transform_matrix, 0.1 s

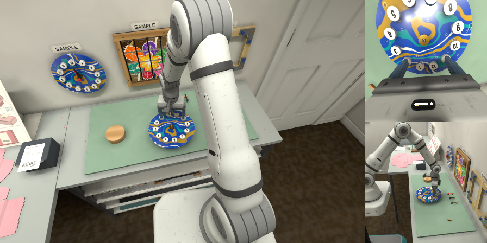R 540 127 67, 0 0 -100, 16 99 0, 96. Base. Head -7 53. Camera -4 141 748, 59 -7 -80, -12 -99 0
matrix: -0.986 0.164 -0.002 0.540 0.164 0.986 0.000 0.127 0.002 0.000 -1.000 0.067; gripper: 0.096
base: 0.000 0.000 0.000
head: -0.119 0.930

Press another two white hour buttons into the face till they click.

matrix: -0.987 0.164 -0.003 0.540 0.164 0.987 0.000 0.127 0.003 -0.001 -1.000 0.058
head: -0.117 0.929
